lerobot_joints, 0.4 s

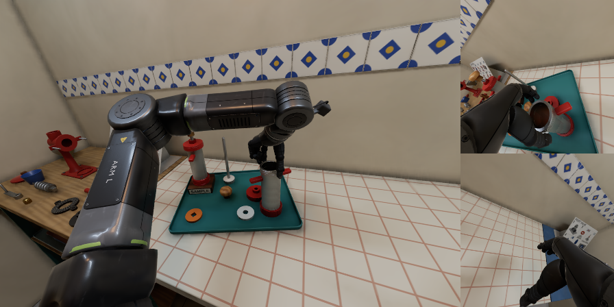R joints 117 43 -63 94 -103 104 -134, 528 -220 1140, 0 0 -100, 100 0 0, 96, tips 15 -12 123, 21 106 124, 4 106 125, -13 107 122, -28 104 102. L joints 142 47 -117 104 85 -105 114, 499 318 1027, 1 -1 -100, -38 -92 1, 77, tips 15 -1 124, 24 -92 125, 6 -93 125, -10 -40 66, -22 -39 60. Torso joints 190. Head 47 21. Camera 137 68 1303, 58 68 -45, 72 -69 -11
{"right_j1.pos": 116.8, "right_j2.pos": 43.0, "right_j3.pos": -63.1, "right_j4.pos": 94.0, "right_j5.pos": -103.0, "right_j6.pos": 104.4, "right_j7.pos": -134.0, "right_grip.pos": 100, "right_thumb_x.pos": 14.9, "right_thumb_y.pos": -12.0, "right_thumb_z.pos": 123.1, "right_index_x.pos": 21.1, "right_index_y.pos": 105.6, "right_index_z.pos": 124.2, "right_middle_x.pos": 3.9, "right_middle_y.pos": 106.3, "right_middle_z.pos": 125.3, "right_ring_x.pos": -12.5, "right_ring_y.pos": 106.7, "right_ring_z.pos": 121.6, "right_little_x.pos": -28.1, "right_little_y.pos": 104.4, "right_little_z.pos": 102.2, "left_j1.pos": 141.7, "left_j2.pos": 46.8, "left_j3.pos": -117.4, "left_j4.pos": 104.0, "left_j5.pos": 85.0, "left_j6.pos": -104.9, "left_j7.pos": 113.7, "left_grip.pos": 80, "left_thumb_x.pos": 15.0, "left_thumb_y.pos": -0.7, "left_thumb_z.pos": 124.2, "left_index_x.pos": 24.0, "left_index_y.pos": -92.1, "left_index_z.pos": 125.4, "left_middle_x.pos": 6.2, "left_middle_y.pos": -92.7, "left_middle_z.pos": 125.1, "left_ring_x.pos": -10.0, "left_ring_y.pos": -40.3, "left_ring_z.pos": 66.3, "left_little_x.pos": -21.6, "left_little_y.pos": -38.7, "left_little_z.pos": 59.6, "t1.pos": 190.4, "pan.pos": 46.6, "tilt.pos": 21.1}

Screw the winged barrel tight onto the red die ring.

{"right_j1.pos": 117.1, "right_j2.pos": 43.0, "right_j3.pos": -63.0, "right_j4.pos": 94.0, "right_j5.pos": -102.9, "right_j6.pos": 104.6, "right_j7.pos": -133.9, "right_grip.pos": 100, "right_thumb_x.pos": 14.9, "right_thumb_y.pos": -12.0, "right_thumb_z.pos": 123.1, "right_index_x.pos": 21.1, "right_index_y.pos": 105.6, "right_index_z.pos": 124.3, "right_middle_x.pos": 3.9, "right_middle_y.pos": 106.3, "right_middle_z.pos": 125.3, "right_ring_x.pos": -12.6, "right_ring_y.pos": 106.7, "right_ring_z.pos": 121.6, "right_little_x.pos": -28.2, "right_little_y.pos": 104.3, "right_little_z.pos": 102.2, "left_j1.pos": 141.3, "left_j2.pos": 37.1, "left_j3.pos": -123.0, "left_j4.pos": 91.7, "left_j5.pos": 97.5, "left_j6.pos": -113.4, "left_j7.pos": 136.3, "left_grip.pos": 79, "left_thumb_x.pos": 15.0, "left_thumb_y.pos": -0.9, "left_thumb_z.pos": 124.2, "left_index_x.pos": 24.0, "left_index_y.pos": -91.9, "left_index_z.pos": 125.4, "left_middle_x.pos": 6.3, "left_middle_y.pos": -93.3, "left_middle_z.pos": 125.0, "left_ring_x.pos": -10.0, "left_ring_y.pos": -40.4, "left_ring_z.pos": 66.3, "left_little_x.pos": -21.3, "left_little_y.pos": -38.7, "left_little_z.pos": 59.7, "t1.pos": 189.2, "pan.pos": 46.6, "tilt.pos": 21.1}
